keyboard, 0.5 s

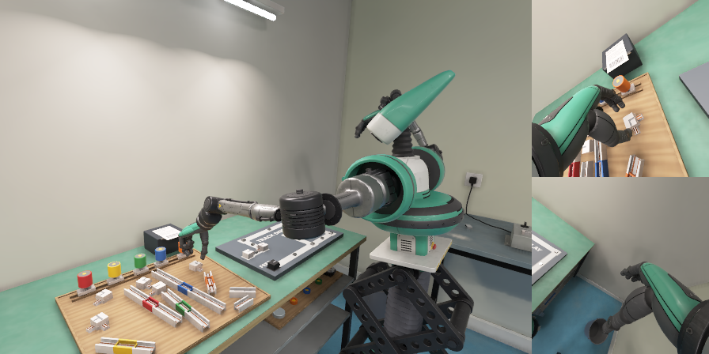R 513 84 1431, 0 100 0, -75 0 66, 96, tips 15 -12 123, 21 106 124, 4 106 125, -13 107 122, -28 104 102. L -223 465 891, 0 100 0, 87 0 -49, 43, tips 15 -18 124, 24 -76 125, 6 -76 126, -10 -40 66, -22 -39 59. Base. Camera 1351, 1 21 98, 100 -3 0

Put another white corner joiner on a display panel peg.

L> a1 f8 s1
